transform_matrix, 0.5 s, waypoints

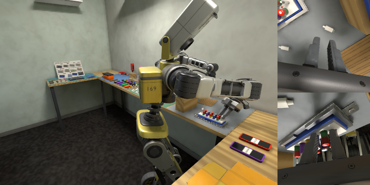R 398 28 45, -57 -3 -82, 5 -100 0, 22. L 379 200 121, -8 1 -100, 16 99 0, 16. Base. Camera -160 -718 498, 4 94 -33, 100 -6 -4
right matrix: 0.818 0.049 -0.573 0.398 0.039 -0.999 -0.029 0.028 -0.573 0.002 -0.819 0.045; gripper: 0.022
left matrix: -0.984 0.162 -0.075 0.379 0.161 0.987 0.015 0.200 0.077 0.003 -0.997 0.121; gripper: 0.016
base: 0.000 0.000 0.000

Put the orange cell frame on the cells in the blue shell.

right matrix: 0.818 0.049 -0.573 0.398 0.037 -0.999 -0.033 0.026 -0.574 0.006 -0.819 0.057; gripper: 0.016
left matrix: -0.990 0.119 -0.076 0.380 0.118 0.993 0.012 0.207 0.077 0.003 -0.997 0.126; gripper: 0.050
